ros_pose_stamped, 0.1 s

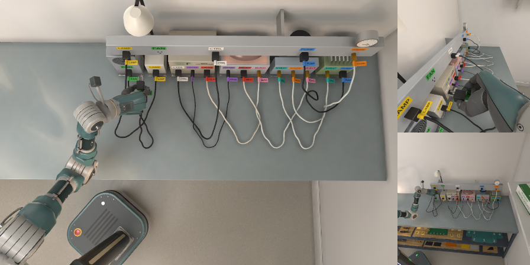R 144 -710 1112, 38 -52 -77, -81 -59 0, 9, tips 15 31 124, 15 66 125, 7 45 62, -10 43 56, -22 42 51. Base. Camera -196 -616 2125, 8 -11 -99, -76 -65 0
pose: {position: {x: 0.1442, y: -0.7100, z: 1.1122}, orientation: {x: 0.838, y: -0.427, z: 0.303, w: 0.154}}
gripper: {position: 0.0089}
thumb: {thumb_x: 0.0153, thumb_y: 0.0315, thumb_z: 0.1238}
index: {index_x: 0.0149, index_y: 0.0658, index_z: 0.1250}
middle: {middle_x: 0.0068, middle_y: 0.0451, middle_z: 0.0624}
ring: {ring_x: -0.0101, ring_y: 0.0434, ring_z: 0.0557}
little: {little_x: -0.0219, little_y: 0.0416, little_z: 0.0514}
base: {forward: 0.0000, left: 0.0000, turn_left: 0.000}

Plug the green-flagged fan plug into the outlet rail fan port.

pose: {position: {x: 0.1272, y: -0.7563, z: 1.1023}, orientation: {x: 0.839, y: -0.425, z: 0.299, w: 0.161}}
gripper: {position: 0.0000}
thumb: {thumb_x: 0.0192, thumb_y: 0.0635, thumb_z: 0.1093}
index: {index_x: 0.0212, index_y: 0.0330, index_z: 0.1101}
middle: {middle_x: 0.0068, middle_y: 0.0443, middle_z: 0.0629}
ring: {ring_x: -0.0102, ring_y: 0.0437, ring_z: 0.0554}
little: {little_x: -0.0212, little_y: 0.0407, little_z: 0.0521}
